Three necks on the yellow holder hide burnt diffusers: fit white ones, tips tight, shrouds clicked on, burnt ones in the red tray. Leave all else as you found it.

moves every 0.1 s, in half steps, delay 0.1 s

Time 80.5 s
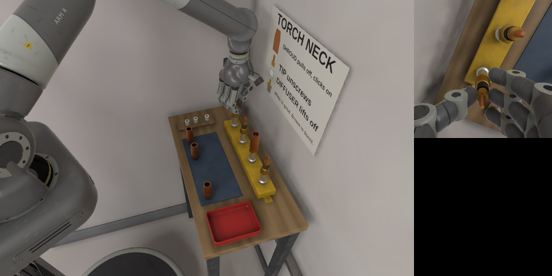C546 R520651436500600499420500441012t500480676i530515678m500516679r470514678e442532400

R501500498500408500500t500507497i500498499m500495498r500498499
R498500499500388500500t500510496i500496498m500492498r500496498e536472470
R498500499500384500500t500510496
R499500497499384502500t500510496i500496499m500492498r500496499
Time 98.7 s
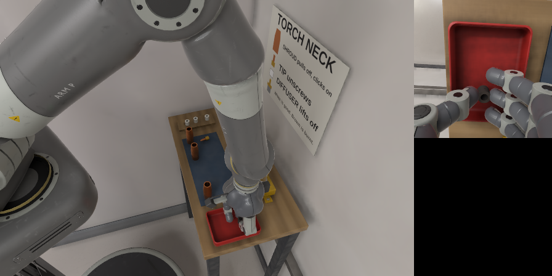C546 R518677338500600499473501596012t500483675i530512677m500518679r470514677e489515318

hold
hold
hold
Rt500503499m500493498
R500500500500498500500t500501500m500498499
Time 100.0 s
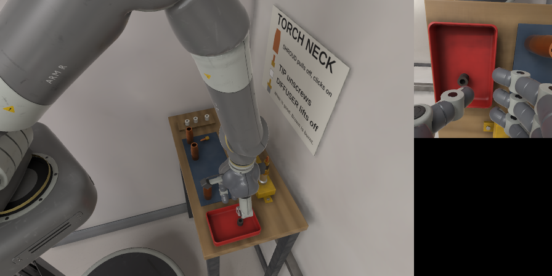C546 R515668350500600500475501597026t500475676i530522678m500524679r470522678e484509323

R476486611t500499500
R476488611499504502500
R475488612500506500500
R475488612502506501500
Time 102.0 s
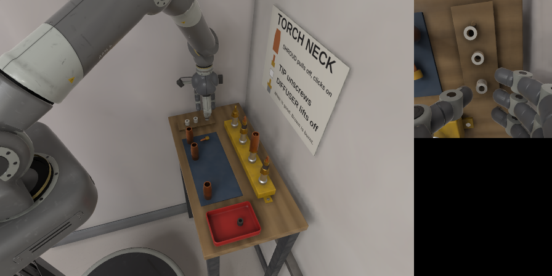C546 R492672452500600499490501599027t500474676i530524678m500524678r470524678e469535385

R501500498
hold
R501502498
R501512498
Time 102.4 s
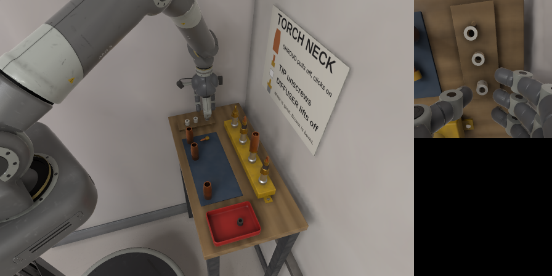C546 R492672452500600500490500599027t500474676i530524678m500524678r470524678e469535385

R502524497
R502526497
R501522498t500504500i500496500m500496500r500496500
R500514500t500505500i500495500m500495500r500495500
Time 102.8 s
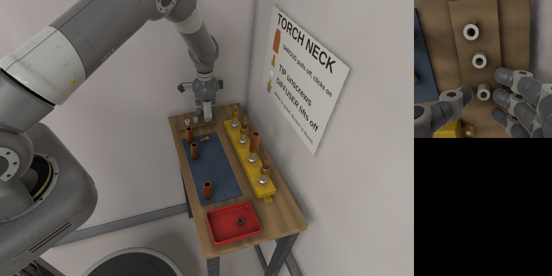C546 R493677452500600499490501599027t500474676i530524678m500524678r470524678e470538386

R500504500500498500500i500495500
Rt500505500i500495500m500495500r500495500
Rt500505500i500495500m500495500r500495500
R500500500500502500500t500501500i500499500m500500501r500500501
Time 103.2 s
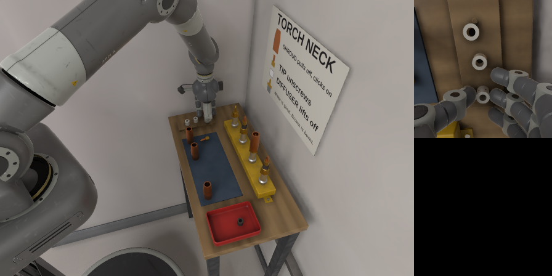C546 R493678452500600499489501599017t500479676i530519678m500519678r470519678e470539386

Rt500502498i500499499m500499499r500500499
Rt500505498i500499499m500498499r500499499
Rt500506498i500498499m500497498
Rm500496498
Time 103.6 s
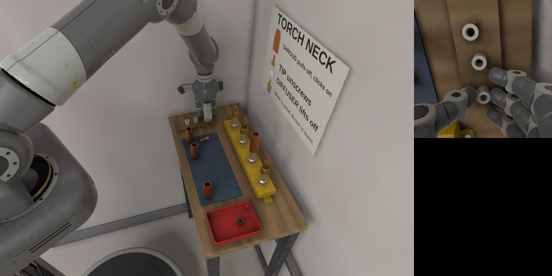C546 R493678452500600499490501599015t500481675i530516677m500519678r470517677e470539386

Ri500498500m500495499r500498500
hold
hold
R501482498t500504499i500499500m500493498
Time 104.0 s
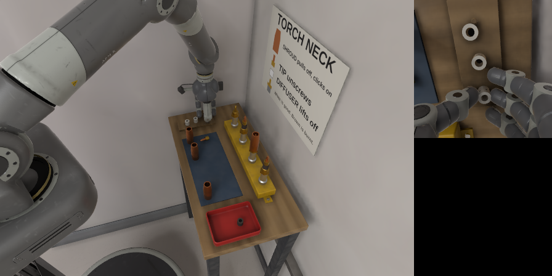C546 R493678452500600499490501599013t500483675i530514677m500519678r470515677e470539386

R504460498r500499500
R513436494
R525424484i500499500
R545422473
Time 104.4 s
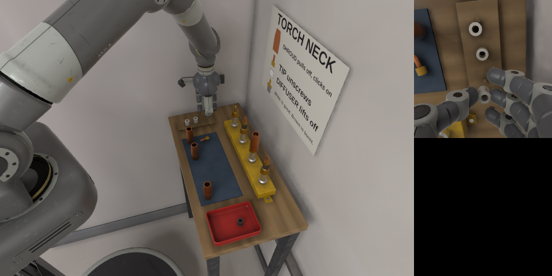C546 R495668451500600500490500599013t500483675i530513677m500519679r470514677e469533383

R562426464
R571430460
R571434460
R566442461
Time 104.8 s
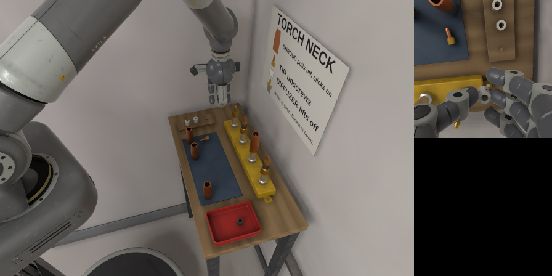C546 R508651443500600500490500599013t500483675i530513677m500519679r470514677e472523374

R556454465
R539480476
R523506488
R509512496
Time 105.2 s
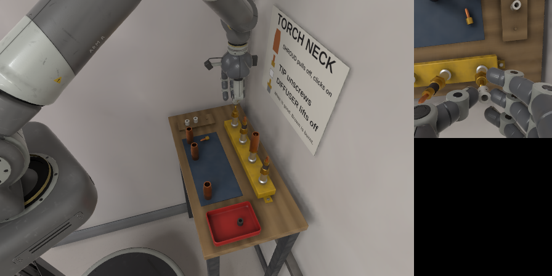C546 R519644436500600500490500599013t500483675i530513677m500519679r470514677e475520367

hold
hold
hold
hold
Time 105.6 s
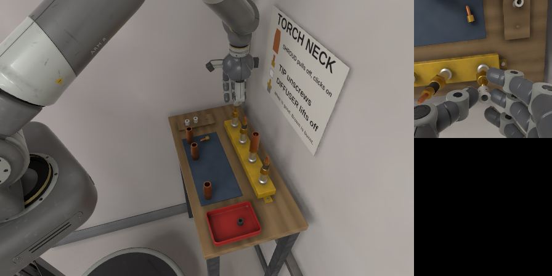C546 R520645436500600499490501599013t500483675i530513677m500519679r470514677e476521367

R500506500m500492497r500499500
R499512497
R499518497
R500520500500502500500
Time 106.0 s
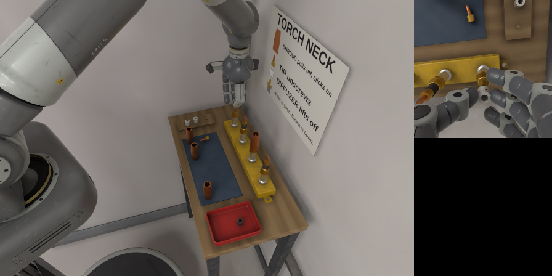C546 R520647436500600499490501599013t500483675i530513677m500518678r470513677e476521367

R500522500
R500524500
R500524500
R500522500
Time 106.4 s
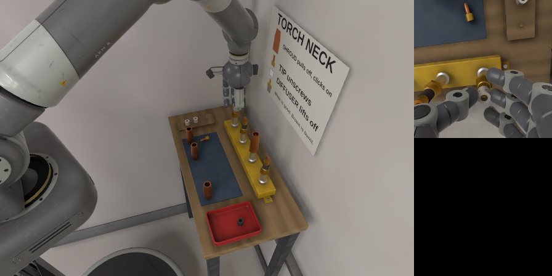C546 R520652436500600499491501600013t500482675i530513677m500518678r470513677e477524369

R500512500
hold
hold
R500500500500498500500t500503499m500494498
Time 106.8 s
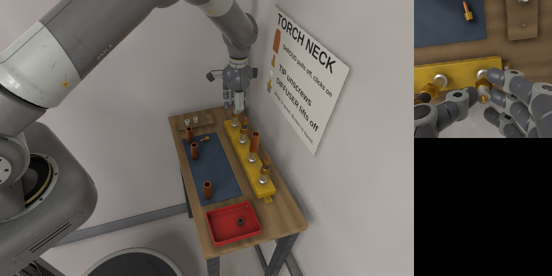C546 R520654436500600499491501600013t500482675i530513677m500518678r470513677e478526369

Rt500501500m500498500
Rt500499500i500501500m500501500r500501500
R500496500t500498500i500503500m500502500r500503500
R500480500t500496500i500504500m500503500r500504500
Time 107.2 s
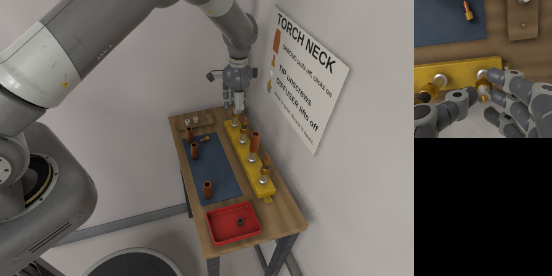C546 R520654436500600499490501599014t500482676i530513677m500519679r470513677e478526369

R496462500t500495500i500505500m500504500r500505500
R478452490504496500500t500494500i500508501m500505500r500508501
R455456479506492501500t500501500i500502501m500498500r500502501
R432484466508486502500t500502500
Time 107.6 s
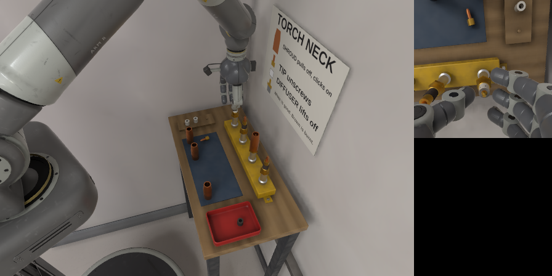C546 R516646434500600502488499599024t500476676i530519678m500524678r470519678e476520366

R414518461510482503500i500499500r500499500
R417546460510482503500t500501500
R433564469510486503500
R464580482505492503500
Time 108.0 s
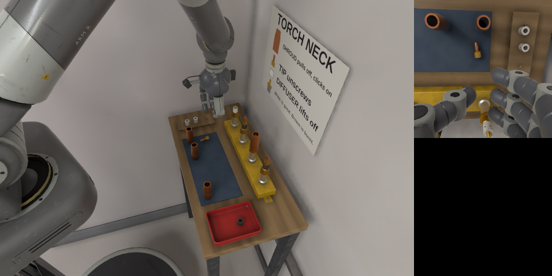C546 R501650427498600508476492597018t500479676i530519678m500520678r470519678e473510359

R490586494
R500570500
R500544500
R499520497
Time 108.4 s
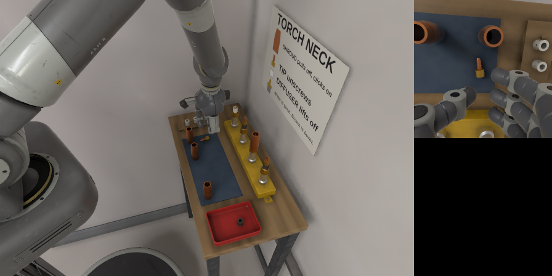C546 R496668425497599510473490596018t500479676i530519678m500520678r470519678e477519363

hold
hold
hold
R500480500
R500460500e495474481
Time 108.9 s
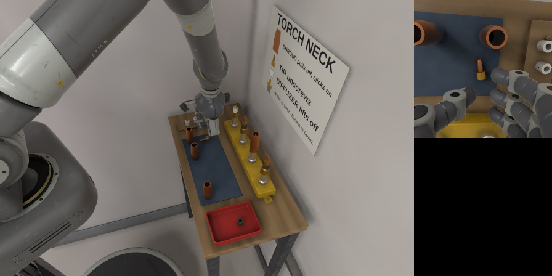C546 R496670425497599510473490596018t500479676i530519678m500520678r470519678e478520364

R500440500e490464473
R500430500e483458470
R500440500
R500460500
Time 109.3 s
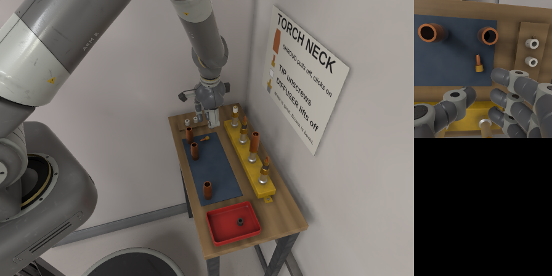C546 R496658425497599510473489596018t500479676i530519678m500520678r470519678e475513359

R500480500
hold
hold
hold
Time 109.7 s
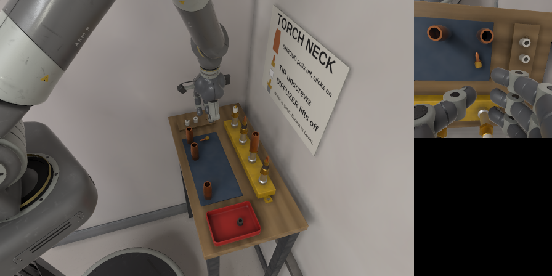C546 R496652425497599510473490596018t500479676i530519678m500520678r470519678e473510357

R497514501497496498500t500497500i500503500m500502499r500503500
R493530501494492499500
R487550499490488497500m500502500
R485562498487482495500
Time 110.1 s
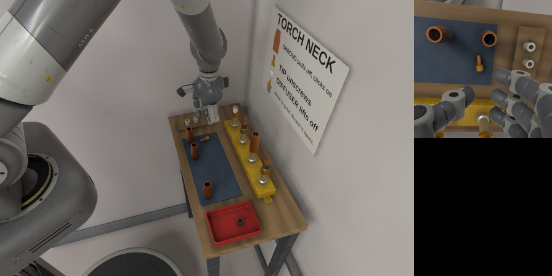C546 R495657425497600507469493595021t500477676i530521678m500521678r470521678e474512359

R483566497487482495500
R485560498490486494500
R492546498493492496500
R497530498497496498500
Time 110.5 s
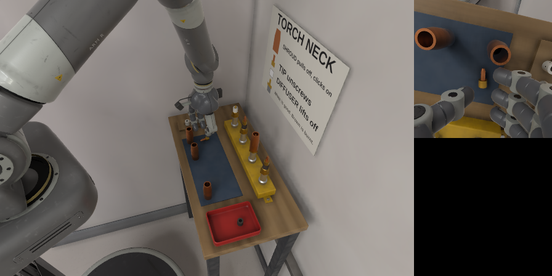C546 R492670424500600497458503591023t500476676i530522678m500522678r470522678e473520370

R500514500
R500504500
hold
hold
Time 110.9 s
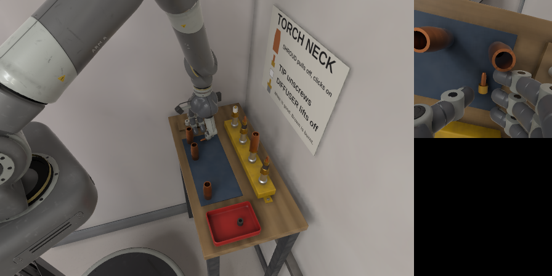C546 R492673424501600496457504590023t500476676i530522678m500522678r470522678e473523373

R500508500
R500518500
R500522500
R500520500
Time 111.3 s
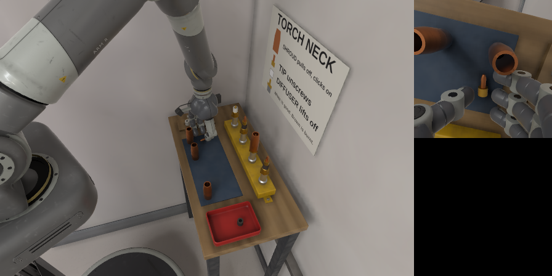C546 R492676424501600497457504590023t500476676i530522678m500522678r470522678e473525374

R500518500
R500516500t500504500i500496500m500495500r500496500
Ri500495500r500495500
R500502500501498498500t500504500m500495500
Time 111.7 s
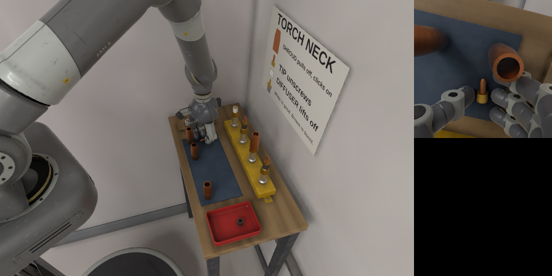C546 R491679424501600497457503590020t500477676i530520678m500520678r470520678e474528375

Rt500504500i500495500m500494500r500495500
R502504497500502500500t500504500i500495500r500495500
R502504497t500500501i500500501m500499500r500500501
R502504497498498499500t500502499i500500499m500498499r500500499
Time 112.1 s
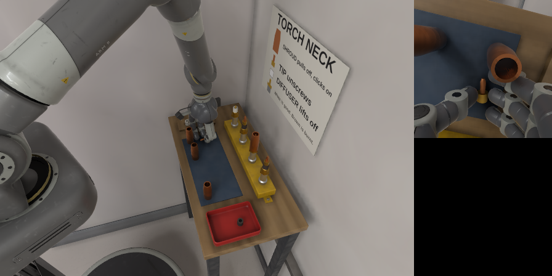C546 R491679425501600497457503590013t500481676i530515678m500517679r470515678e474527375

R502504497498498499500t500503498i500500499m500497498r500500499
Rt500505498i500497499m500495499r500497499
hold
R502502497499502502500
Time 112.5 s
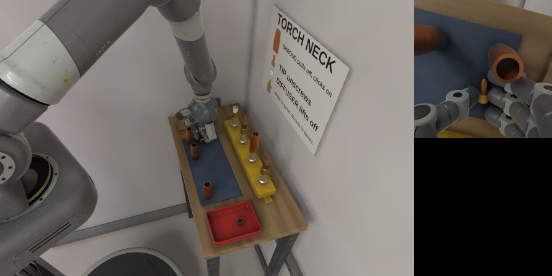C546 R491680424502600497456503590011t500483675i530514677m500517678r470514677e474527375

hold
hold
hold
R501498498
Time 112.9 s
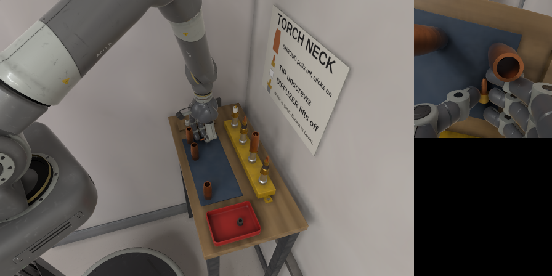C546 R492679424501600497457503590011t500484675i530513677m500518679r470513677e474528375

R501494498t500502500
R500488500m500494498
R497484501
R500484500t500503499
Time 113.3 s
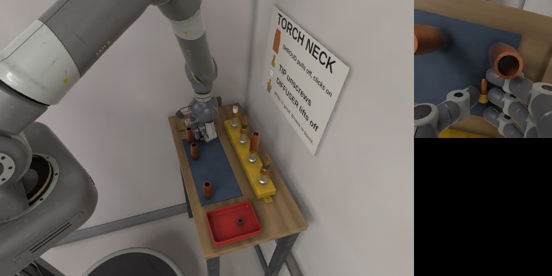C546 R492678424501600497457503590010t500484675i530513677m500517679r470513677e474527374

R500484500
R500484500
R500486500
R500492500
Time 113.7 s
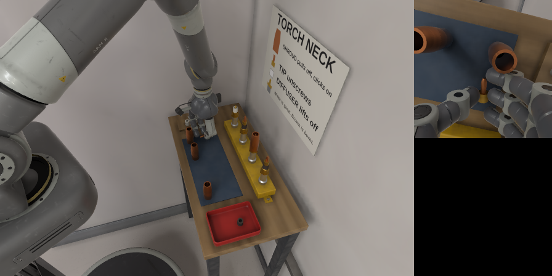C546 R492674424501600497457503590010t500483675i530513677m500516679r470513677e473524373

hold
hold
hold
Re490496510
Re478492518
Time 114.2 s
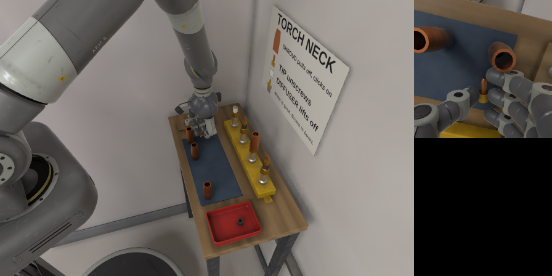C546 R492674424501600497457503590010t500483675i530513677m500516679r470513677e473523373

Re476492518
Re476494518
R501496498e477492517
R501480498
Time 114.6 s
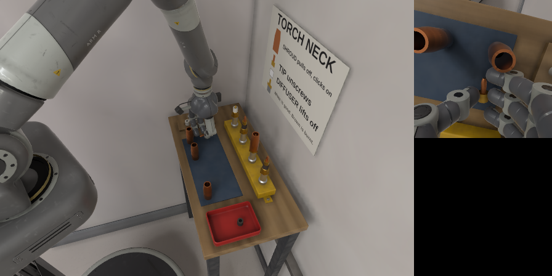C546 R492674424501600497457503590010t500483675i530513677m500516679r470513677e468522377

R500458500
R501430498500504500500
R500410496500510500500
R497428485500534500500
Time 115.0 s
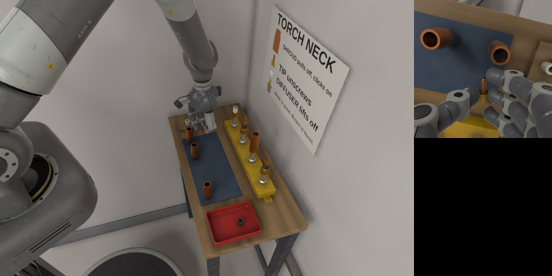C546 R492665424501600497458503591010t500483675i530513677m500516679r470513677e464515375

R494464474500562500500
R495492468498576499500
R496504466500578500500
R496506466500576500500
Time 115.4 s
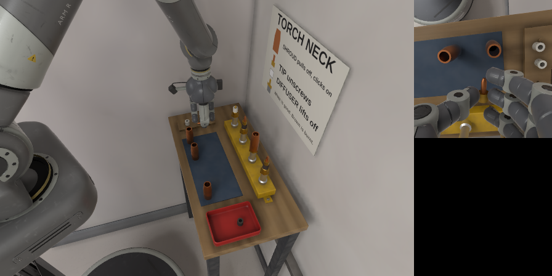C546 R491655419501600497498503600010t500483675i530513677m500516679r470513677e458507371

R497506464500576500500
R495506465500576500500
R495506468500578500500
R495506468500578500500
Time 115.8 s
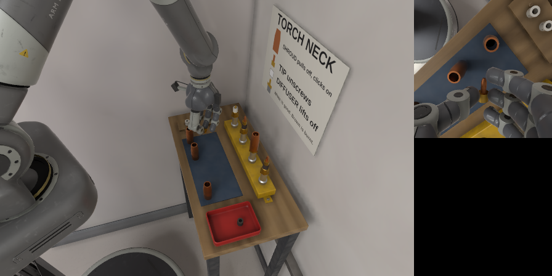C546 R490656411499600498554503584010t500483675i530513677m500516679r470513677e455505371

R495506465500576500500
R495508465501576498500
R495508465501576498500
R496506466500576500500
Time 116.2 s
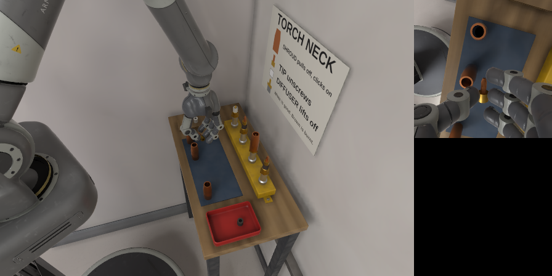C546 R489658404498600499592502539010t500483675i530513677m500516679r470513677e452503372

R495506468498576499500
R496506466498576499500
R494506467501576498500
R496506466501576498500
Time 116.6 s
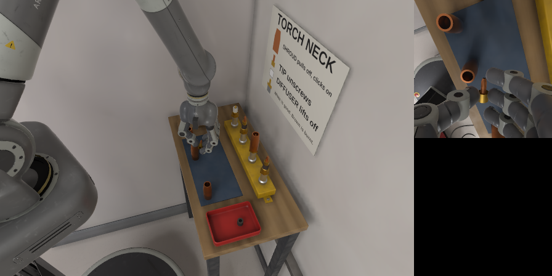C546 R488659397498600499599501488010t500483675i530512677m500516679r470513677e449503374

R496506466498576499500
R495506468498576499500
R494506467498576499500
R495506465500576500500
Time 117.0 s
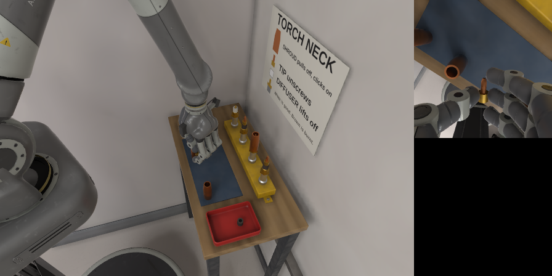C546 R487661389499600500570500428010t500483675i530512677m500516679r470513677e446503375

R496506466501576498500
R496508466498576499500
R494508467498576499500
R494506469498572499500
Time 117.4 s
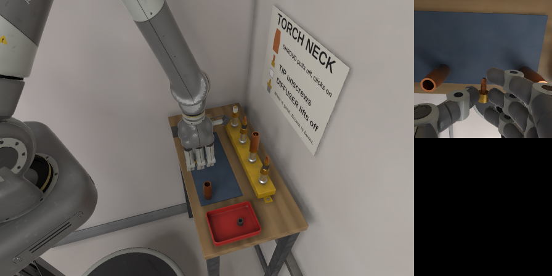C546 R486662381500600500517500402010t500483675i530512677m500516679r470513677e445503377

R496504470498566499500e500504504
R497504477500550500500e502502501
R499504486500532500500
R498502492495516493500
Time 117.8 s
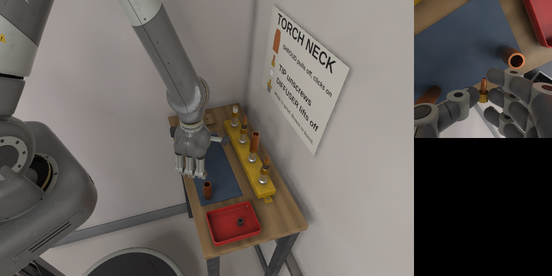C546 R485663375500600500468500405010t500483675i530512677m500516679r470513677e444504379

R497502498492506482500
R495506502489500471500
R494510503483498461500
R494512503480498454500
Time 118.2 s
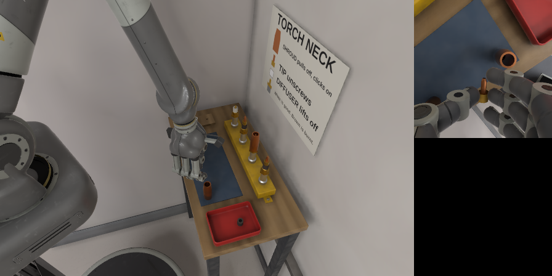C546 R485664374509599496461500408010t500483675i530512677m500516679r470513677e438505382

R493512505479500451500
R494512503478500449500e390566573
R494512503477498448500e395578567
R495512502477498448500
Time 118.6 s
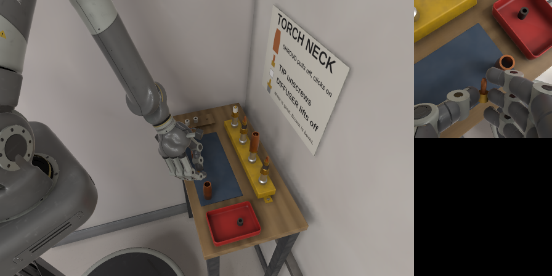C546 R485666374541589482461500408010t500483675i530512677m500516679r470513677e419514395

R496514502478498449500
R495516502478498449500
R496518500478500449500
R496522500478500450500
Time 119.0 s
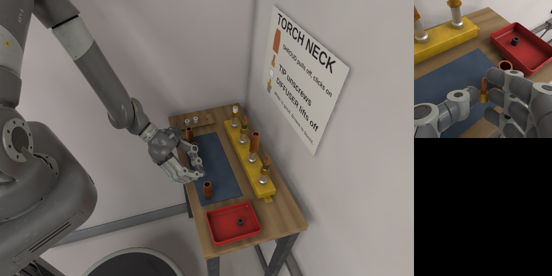C546 R484669375574559469461500408010t500483675i530512677m500516679r470513677e397536407

R497524501478498450500
R497528501479498451500
R497532501482500455500
R498538499486500472500
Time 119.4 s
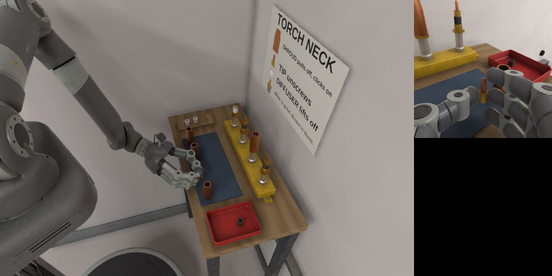C546 R484672375589528463461500408010t500483675i530512677m500516679r470513677e384566411

R501544498
R501540498
R500544500503500502500
R500546500
